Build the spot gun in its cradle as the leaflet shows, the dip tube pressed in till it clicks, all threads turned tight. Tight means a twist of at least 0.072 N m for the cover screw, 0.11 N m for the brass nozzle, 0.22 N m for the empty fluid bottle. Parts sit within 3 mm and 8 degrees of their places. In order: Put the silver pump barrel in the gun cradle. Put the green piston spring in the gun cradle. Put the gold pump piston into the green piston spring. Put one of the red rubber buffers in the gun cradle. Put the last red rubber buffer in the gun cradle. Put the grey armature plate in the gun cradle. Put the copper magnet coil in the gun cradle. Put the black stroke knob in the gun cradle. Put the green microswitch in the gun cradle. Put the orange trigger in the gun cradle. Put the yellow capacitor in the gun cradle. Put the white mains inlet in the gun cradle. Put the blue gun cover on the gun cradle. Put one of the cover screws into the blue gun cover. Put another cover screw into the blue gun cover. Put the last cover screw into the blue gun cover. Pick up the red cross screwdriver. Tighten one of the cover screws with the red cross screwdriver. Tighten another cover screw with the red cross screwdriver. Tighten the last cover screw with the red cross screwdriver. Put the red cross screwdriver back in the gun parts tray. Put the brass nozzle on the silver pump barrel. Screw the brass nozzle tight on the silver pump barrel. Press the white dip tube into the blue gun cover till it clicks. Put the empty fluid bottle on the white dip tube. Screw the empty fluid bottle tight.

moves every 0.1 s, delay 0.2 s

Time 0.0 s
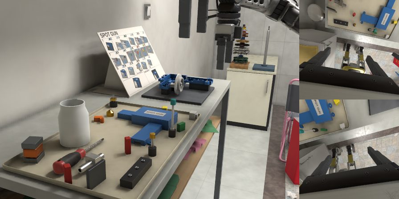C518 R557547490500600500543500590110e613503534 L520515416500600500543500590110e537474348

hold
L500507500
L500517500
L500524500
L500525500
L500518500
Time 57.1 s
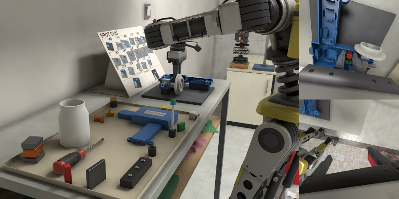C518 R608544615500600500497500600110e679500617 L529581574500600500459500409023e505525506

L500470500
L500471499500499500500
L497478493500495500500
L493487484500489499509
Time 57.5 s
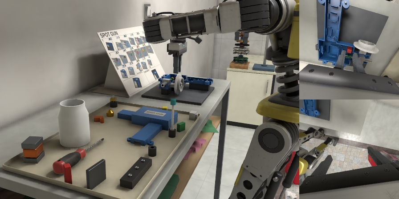C518 R608544615500600500497500600110e679500617 L529570574500600500459500409023e504520506

L487493469500480499500
L482496457500472500500
L479498451500468500500
L479499449499467500500
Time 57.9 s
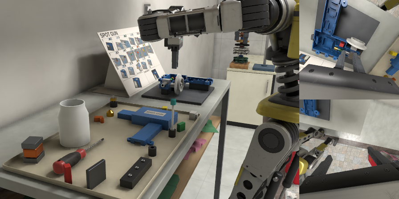C518 R608544616500600500497500600110e679500617 L525565564501600501482501402023e500518499

L479500449499467500500
L479501450499467499500
L479501450500466499500e501493443
L479501450500466500500
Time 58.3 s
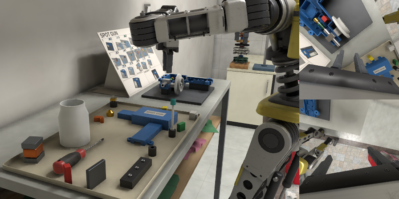C518 R608544616500600500497500600110e679500617 L515564542500600501531501405032e495519476

L479501449499467500500
L479502449499467500500
L479502450499467500500
L479502450500467499500
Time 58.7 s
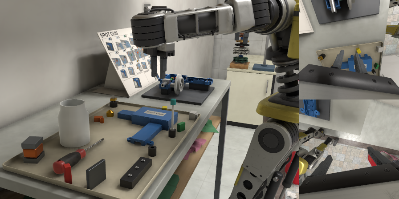C518 R608544615500600500497500600110e679500617 L505565520500600501574500433032e497516451

L478502450500467499500
L478503449499467500500
L479503449499467500500
L479503450499467500500
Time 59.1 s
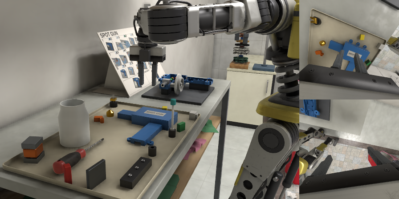C518 R608544615500600500497500600110e679500617 L496566497501600501598500479032e507510428

L479503450500467500500
L479503450500467500500
L479504449499467500500e524491482
L479504450499467500500
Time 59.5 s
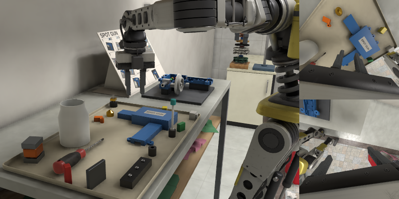C518 R608544616500600500497500600110e679500617 L486567475500600501596499530032e520503414

L478504450500467500500
L479505450500467500500
L479505450499467500500
L479505450499467500500
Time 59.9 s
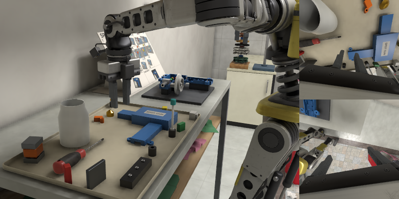C518 R608544615500600500497500600110e679500617 L476569453501600501568499573032e529499407

L479506450500467501500
L479507450500467501500
L479508449499467500500
L479509450499467500500
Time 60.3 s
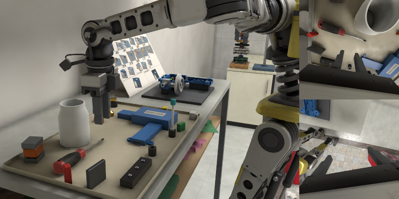C518 R608544615500600500497500600110e679500617 L466572430500600501524499597032e532497406

L479511451500468500500
L480512453500469500500
L484513464499476501500
L490512478499486501500
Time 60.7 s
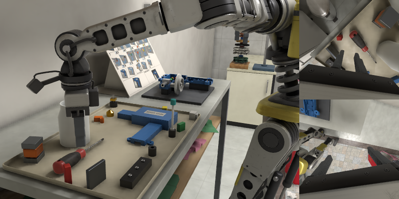C518 R608544615500600500497500600110e679500617 L457576408501600501474499596032e527499409

L495508488499493500500
L497505494500496500500
hold
L500501500
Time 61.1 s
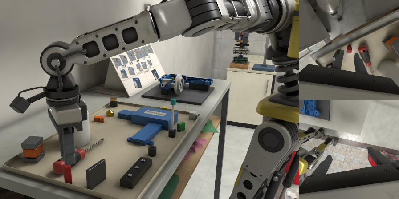C518 R608544616500600500497500600110e679500617 L453580399500600500454500589032e520504413

hold
hold
hold
L499507500499498500500
L499513500499496500500
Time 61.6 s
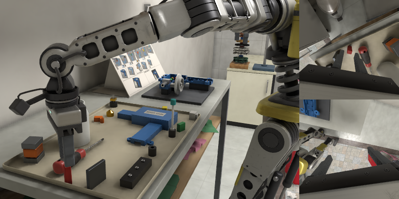C518 R608544615500600500497500600110e679500617 L453581399500600501454499589032e520504414

L499513501
L500509500
L500505500
L500503500
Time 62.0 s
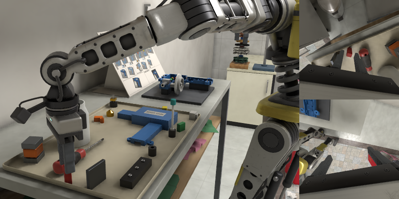C518 R608544615500600500497500600110e679500617 L452586399500600500451500587032e518505415

hold
hold
L500500500500500500480
hold
hold
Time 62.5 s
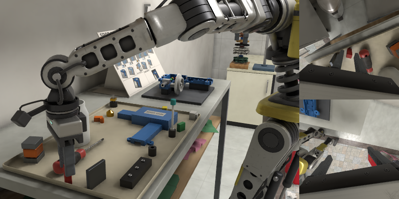C518 R608544615500600500497500600110e679500617 L452587399500600500451500587032e518506415

hold
hold
L500500500500500500496
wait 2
L500489501
L501478505500502500500
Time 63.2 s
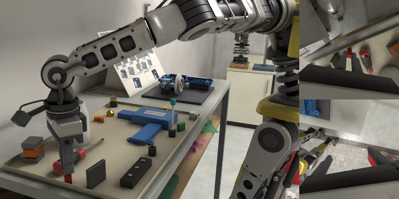C518 R608544615500600500497500600110e679500617 L452587399500600500451500587015e518506415

L507475520500513500500
L513478537500524500500e521489484
L516482546500530500500e521492486
L517486549500532499500
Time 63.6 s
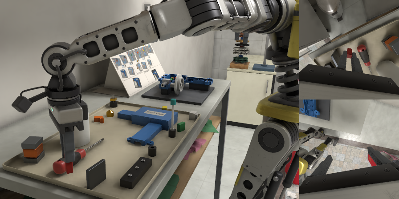C518 R608544615500600500497500600110e679500617 L453581401500600500454500589015e522502412

L517488551501533499500
L517490551501533499500
L517491551500532499500
L518492551500532499500
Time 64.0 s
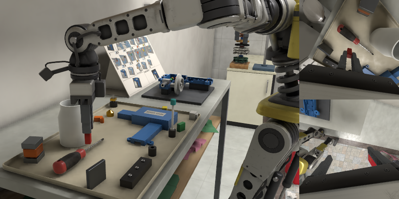C518 R608544615500600500497500600110e679500617 L461572424499600499505501600015e529499407

L517493551501533499500
L517493550501533499500
L517493550500532500500
L517494551500532500500
